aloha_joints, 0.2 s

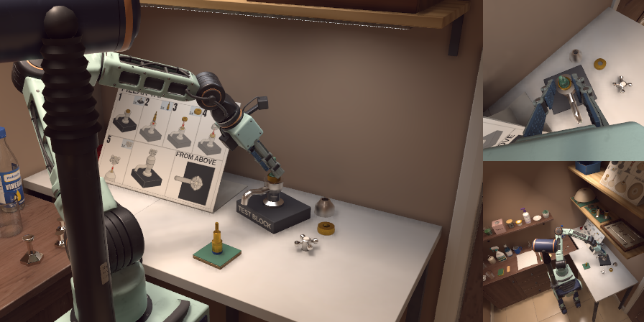R joints 16 43 -95 119 59 36 -20, -28 -527 143, -29 -54 -79, -88 48 0, 40. Torso joints 238. Base. Camera -587 586 689, 46 -80 -39, -86 -50 0
[0.275, 0.758, -1.666, 2.085, 1.022, 0.625, -0.344, 0.29, 0.238, 0.000, 0.000, 0.000]

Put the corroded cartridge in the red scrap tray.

[0.272, 0.758, -1.668, 2.087, 1.021, 0.624, -0.343, 0.00, 0.238, 0.000, 0.000, 0.000]
